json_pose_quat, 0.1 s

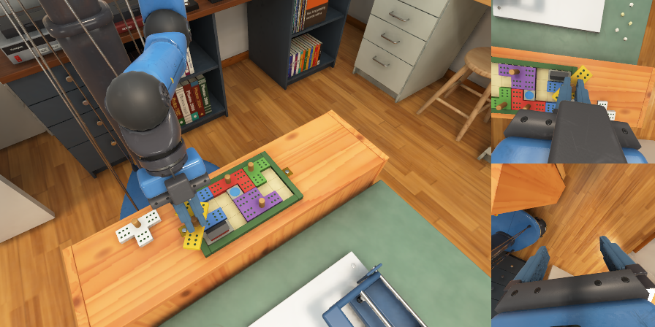R 513 -426 82, 1 0 -100, 71 -71 1, 94. L 582 7 93, 37 -3 -93, -6 -100 0, 11. Base. Camera 807 -5 530, -51 28 -81, 53 84 -5
{"right": {"position": [0.513, -0.426, 0.082], "rotation": [0.002, 0.924, 0.383, 0.007], "gripper": 0.094}, "left": {"position": [0.582, 0.007, 0.093], "rotation": [0.008, 0.982, -0.031, 0.187], "gripper": 0.011}, "base": [0.000, 0.000, 0.000]}

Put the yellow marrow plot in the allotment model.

{"left": {"position": [0.574, 0.041, 0.092], "rotation": [-0.020, 0.976, 0.110, 0.184], "gripper": 0.000}}
